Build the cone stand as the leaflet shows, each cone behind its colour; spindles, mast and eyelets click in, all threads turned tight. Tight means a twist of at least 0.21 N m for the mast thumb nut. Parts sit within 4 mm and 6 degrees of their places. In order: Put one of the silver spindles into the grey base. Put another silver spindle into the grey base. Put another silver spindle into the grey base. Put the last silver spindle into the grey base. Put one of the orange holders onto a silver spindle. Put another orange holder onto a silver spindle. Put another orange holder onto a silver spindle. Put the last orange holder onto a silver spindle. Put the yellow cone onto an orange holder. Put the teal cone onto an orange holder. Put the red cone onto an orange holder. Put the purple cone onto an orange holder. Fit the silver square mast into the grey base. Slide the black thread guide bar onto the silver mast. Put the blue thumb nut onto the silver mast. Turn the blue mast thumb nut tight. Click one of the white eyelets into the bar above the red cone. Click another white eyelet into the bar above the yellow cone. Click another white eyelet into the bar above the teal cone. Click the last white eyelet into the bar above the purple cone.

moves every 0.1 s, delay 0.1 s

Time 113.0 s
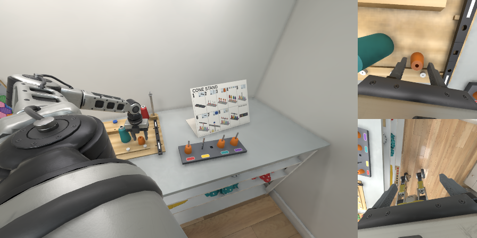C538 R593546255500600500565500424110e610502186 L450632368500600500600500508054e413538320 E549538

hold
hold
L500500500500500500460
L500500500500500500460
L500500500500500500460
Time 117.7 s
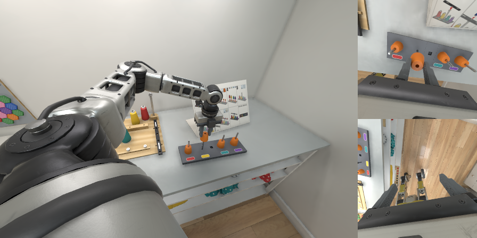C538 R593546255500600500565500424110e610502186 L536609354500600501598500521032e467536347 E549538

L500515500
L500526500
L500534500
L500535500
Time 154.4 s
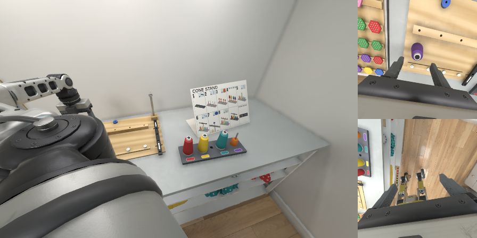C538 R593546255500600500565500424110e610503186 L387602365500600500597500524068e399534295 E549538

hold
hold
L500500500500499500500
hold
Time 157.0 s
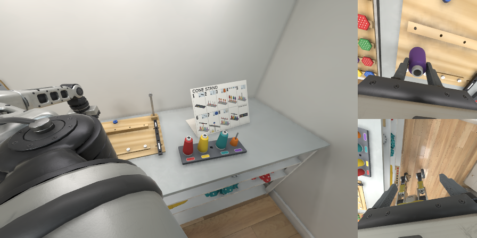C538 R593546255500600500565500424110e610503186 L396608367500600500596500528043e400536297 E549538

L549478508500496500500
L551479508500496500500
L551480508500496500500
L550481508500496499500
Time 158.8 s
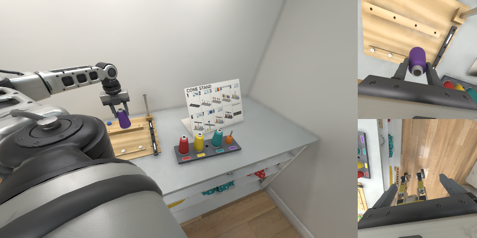C538 R593546255500600500565500424110e609503183 L432594373500600500593500538043e406533309 E549538

L501499500 B500500431
R500500499 B500500430
B500500432
B500500439
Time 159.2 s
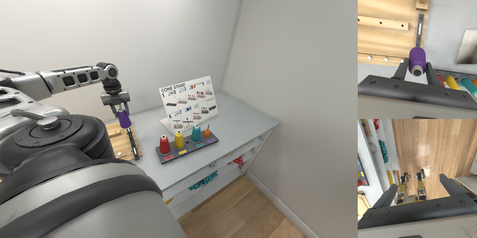C538 R593546255500600500565500424110e609503183 L432593373500600500593500537043e406533309 E549538

B500500449
B500500463
L499500499 B500500479
R500500501
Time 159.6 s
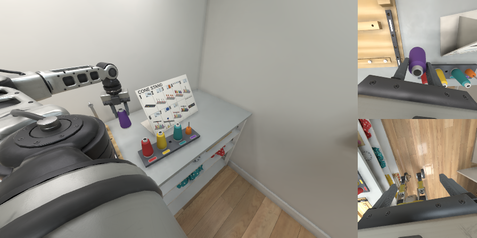C538 R593546255500600500566500424110e610503185 L432593373499600500593500537043e404533307 E549538

R499500501 L498500499
hold
hold
hold
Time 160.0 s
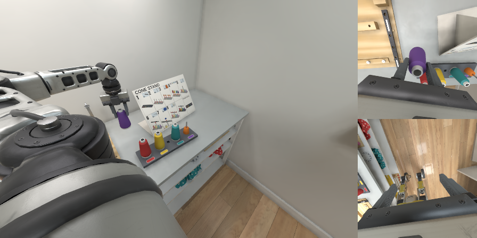C538 R593546255500600500565500424110e610503186 L432594373500600500593500537043e404533306 E549538

L510498502500499500500
L523496504500498500500
L538494506500497500500
L548492508500496500500
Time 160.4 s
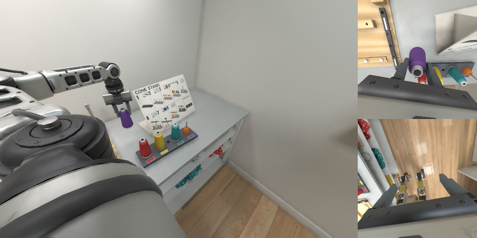C538 R593546255500600500565500424110e610503186 L438593374500600500592500539043e406533311 E549538

L554490509500496500500
L555490509500495500500
L556491509500495499500
L556491509500495499500
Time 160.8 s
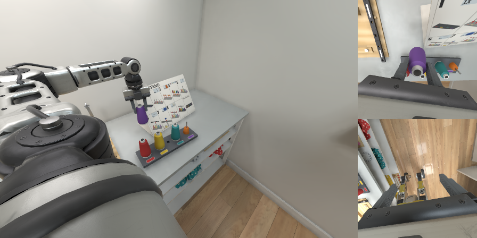C538 R593546255500600500565500424110e610503186 L458589377499600500590501544043e413534321 E549538

L555491509500496500500
L555491509501496500500
L556492509501495500500
L555494509500495500500
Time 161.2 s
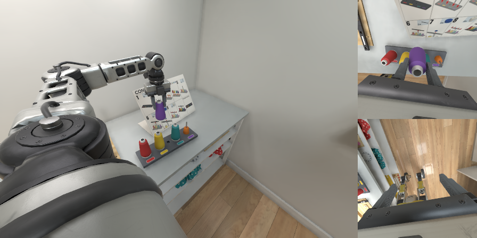C538 R593546255500600500565500424110e610503186 L485585382500600500586500551043e433537337 E549538

L553498509500496499500e543501521
L550503508500496499500e541499517
L542510507501496500500
L532516505501497500500
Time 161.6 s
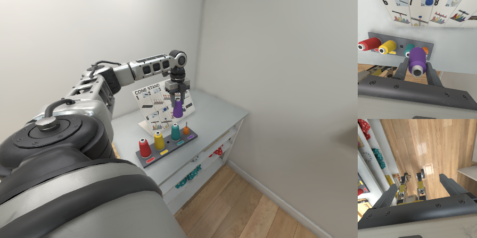C538 R593546255500600500565500424110e610503186 L505585385500600500583500556043e447537343 E549538

L520520503500498499500
L510520502500498499500
L503512501
L501504500
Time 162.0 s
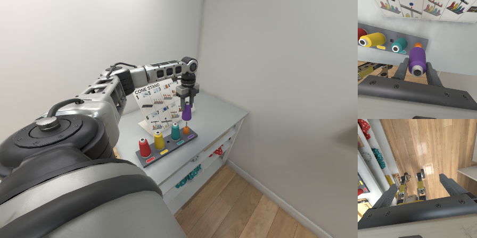C538 R593546255500600500565500424110e610503186 L515592387500600500580500559043e455539346 E549538

hold
hold
hold
L500508501500500501500
L501519502
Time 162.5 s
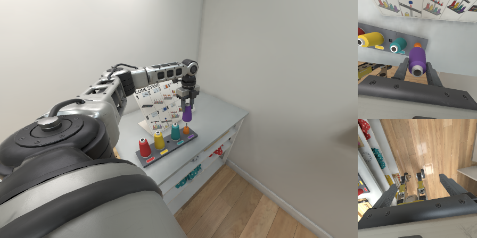C538 R593546255500600500565500424110e610503186 L515594387501600500580499560043e456540346 E549538

L501534502
L501543501
L500542500
L500535500
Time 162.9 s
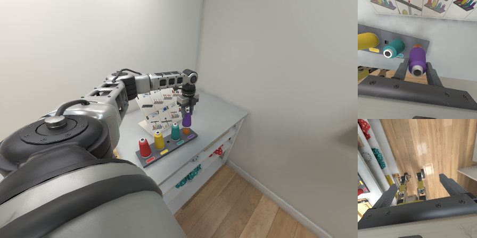C538 R593546255500600500565500424110e610503186 L516609387499600500580500560043e458546346 E549538

L500524500
L500514499
L500506500
hold
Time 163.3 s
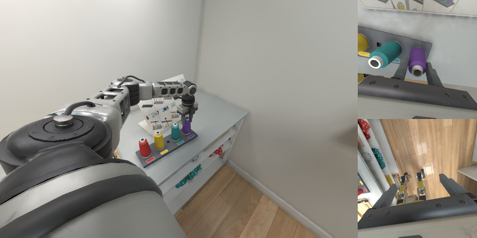C538 R593546255500600500565500424110e610503186 L516618387500600500580500560043e459548345 E549538

hold
hold
L500500500500500500525
hold
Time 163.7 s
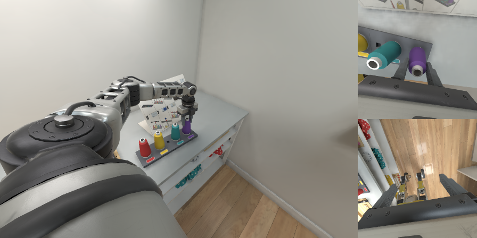C538 R593546255500600500565500424110e610503186 L516619387500600500580500560061e459549345 E549538

hold
hold
L500494499e499493501
L499485500
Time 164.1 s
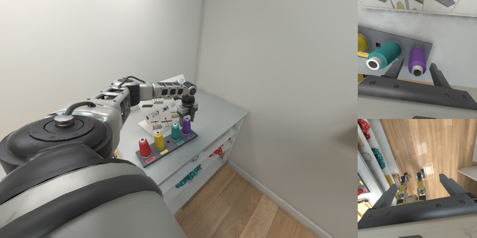C538 R593546255500600500565500424110e610503186 L516619387500600500580500560068e459549345 E549538

L498472501500499501500
L495461500
L491453500501500501500
L484453501
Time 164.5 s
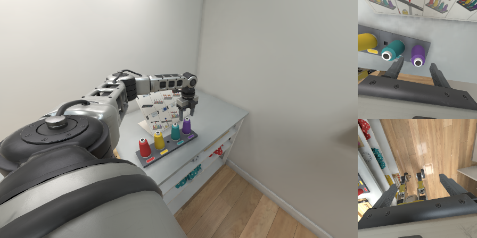C538 R593546255500600500565500424110e610503186 L513602387498600501580501560068e455542346 E549538

L479457501501499501500
L475463501501499501500
L472469501501500501500
L468474501501500501500
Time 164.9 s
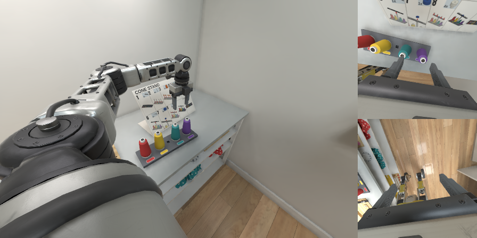C538 R593546255500600500565500424110e610503186 L503586388497600503579500561068e447538344 E549538

L464479501
L460482502501499501500
L456486502
L452489501501500501500
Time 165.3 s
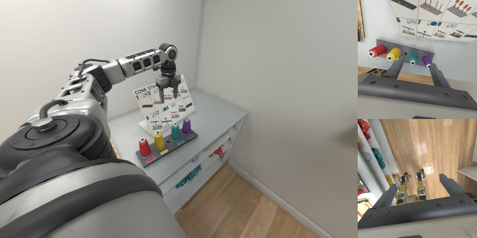C538 R593546255500600500565500424110e610503186 L489578388496600504579500561068e438536340 E549538

L449491501501500501500
L447492502501499501500
L446493502501499502500
L446493502
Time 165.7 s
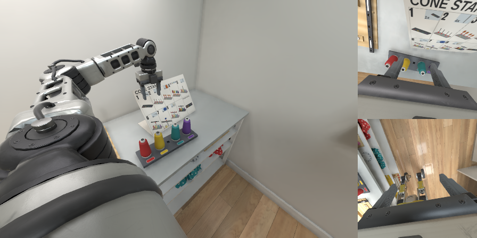C538 R593546255500600500565500424110e610503186 L464574389495600506579500562068e423535330 E549538

L446492502501500501500
L446492502502500501500e480501481
L446492502502499502500e483502483
L446492502e486503485
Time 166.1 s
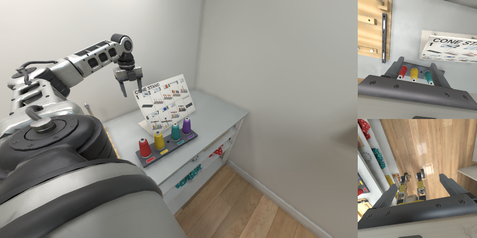C538 R593546255500600500565500424110e610503186 L440570390493599508578500562068e414535322 E549538

L446493502501499501500
L445493502501500501500
L445492502501500502500
L446492501501499502500
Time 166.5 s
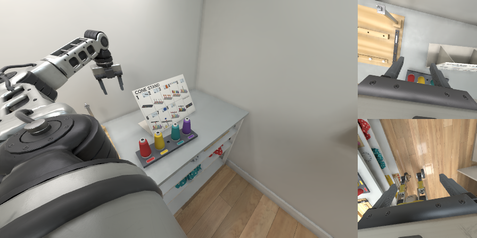C538 R593546255500600500565500424110e610503186 L419568390492599509578500562068e411535318 E549538

L446494502502499501500
L446496502502500501500
L447499502501500502500
L450502502501499502500
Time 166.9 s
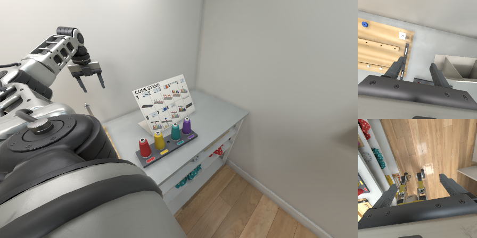C538 R593546255500600500565500424110e610503186 L393566391491599511577500563068e410534317 E549538

L457508502502499502500
L465515502
L475519502
L486520502501500501500
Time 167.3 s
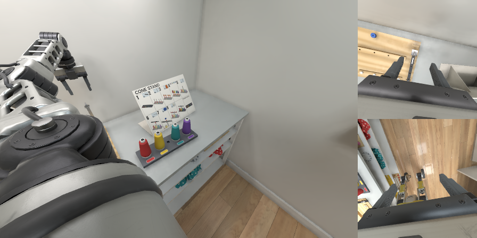C538 R593546255500600500565500424110e610503186 L379570391489599512577500564068e412533319 E549538

L494515501
L498507500
hold
hold
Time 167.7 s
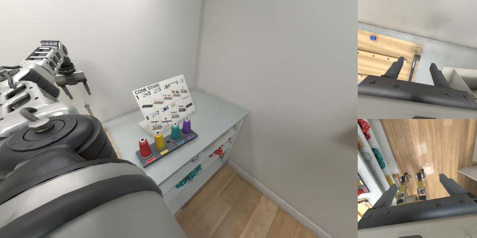C538 R593546255500600500565500424110e610503186 L376575391489598513577500564068e412534319 E549538

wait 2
L501507500500500500464
L502516500
L501525500
L501529500
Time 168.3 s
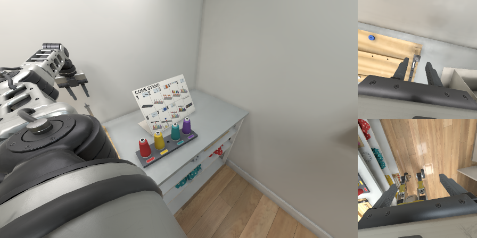C538 R593546255500600500565500424110e610503186 L377580391488598513577500564032e411536318 E549538

L500524500500501500500
L500516500
L500508500
hold
